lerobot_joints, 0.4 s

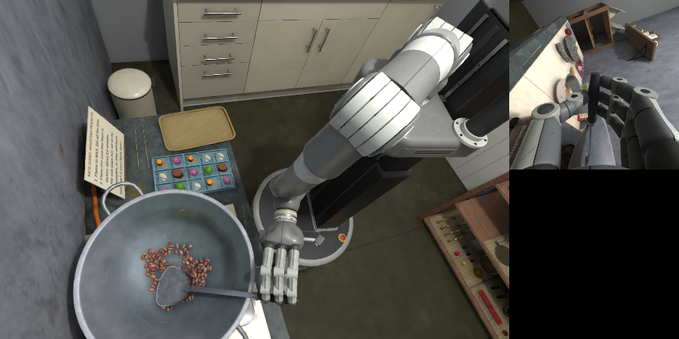R joints -42 75 -8 115 5 -123 62, 421 463 247, 22 97 -6, 34 -2 94, 10, tips 0 -19 175, 30 16 178, 0 15 177, -30 14 178. Torso joints 955. Base. Camera 615 505 950, -21 -47 -86, -98 11 18
{"j1.pos": -42.0, "j2.pos": 74.8, "j3.pos": -8.0, "j4.pos": 115.5, "j5.pos": 4.7, "j6.pos": -123.0, "j7.pos": 62.5, "grip.pos": 7, "thumb_x.pos": 0.0, "thumb_y.pos": -18.8, "thumb_z.pos": 175.4, "index_x.pos": 30.3, "index_y.pos": 15.7, "index_z.pos": 177.6, "middle_x.pos": 0.0, "middle_y.pos": 14.9, "middle_z.pos": 177.4, "ring_x.pos": -30.3, "ring_y.pos": 14.3, "ring_z.pos": 177.8, "t1.pos": 954.7, "forward.pos": 0.0, "left.pos": 0.0, "turn_left.pos": 0.0}

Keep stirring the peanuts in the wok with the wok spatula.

{"j1.pos": -41.9, "j2.pos": 73.0, "j3.pos": -9.5, "j4.pos": 116.1, "j5.pos": 3.7, "j6.pos": -122.8, "j7.pos": 66.1, "grip.pos": 0, "thumb_x.pos": 0.0, "thumb_y.pos": 10.6, "thumb_z.pos": 160.0, "index_x.pos": 30.3, "index_y.pos": 0.2, "index_z.pos": 171.9, "middle_x.pos": 0.0, "middle_y.pos": -1.3, "middle_z.pos": 171.5, "ring_x.pos": -30.3, "ring_y.pos": -1.5, "ring_z.pos": 171.2, "t1.pos": 955.2, "forward.pos": 0.0, "left.pos": 0.0, "turn_left.pos": 0.0}
